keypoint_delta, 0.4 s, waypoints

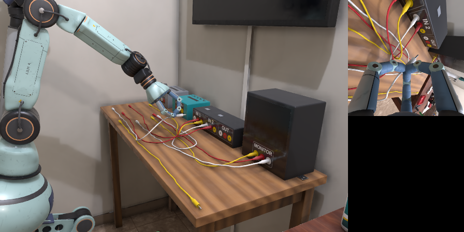R 9 342 1035, 63 75 -19, 44 -55 -71, 1, tips 0 -9 133, 5 3 130, -8 6 133. Base. Camera 436, 0 31 95, 100 -1 0

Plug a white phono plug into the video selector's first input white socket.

R508526597506500524516493524t500515488i485491487m519487481 B500500500
